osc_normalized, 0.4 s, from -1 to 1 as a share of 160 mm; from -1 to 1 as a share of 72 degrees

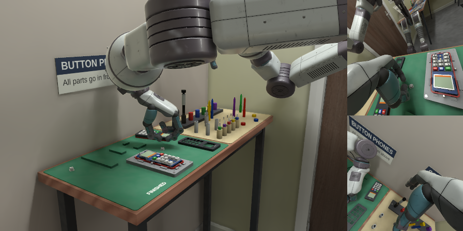R 711 -82 1058, 0 0 -100, 100 0 0, 119, tips 21 -14 152, 30 130 154, 6 130 155. L 721 134 827, 0 0 -100, 86 51 0, 0, tips 24 -43 134, 27 -73 136, 9 -55 92. Camera 253 901 1146, 47 -84 -25, -87 -49 -1

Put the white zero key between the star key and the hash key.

[0.000, 0.000, 0.000, 0.000, 0.000, 0.000, -1.00, 0.000, 0.000, 0.000, 0.000, 0.000, 0.000, 0.000, 0.000, 0.000, -0.015, 0.057, -0.090, 0.000, 0.000, 0.000, 0.99, 0.000, 0.000, 0.000, 0.000, 0.000, 0.000, 0.000, 0.000, 0.000]
